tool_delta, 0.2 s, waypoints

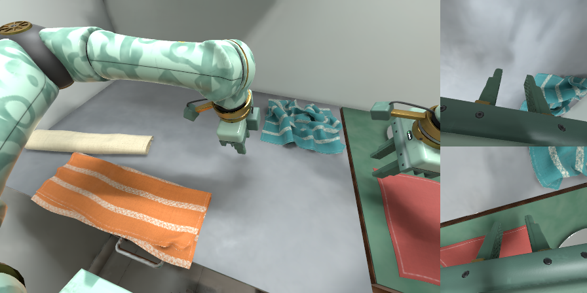R 354 320 218, 6 98 18, 30 -19 93, 37. L 57 321 285, 26 95 18, 26 -24 94, 36. Base. Head 18 50. Camera 1179, 0 77 64, 100 0 0

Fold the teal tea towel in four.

R505508504502500498493 L495508506503502501493 B500500500
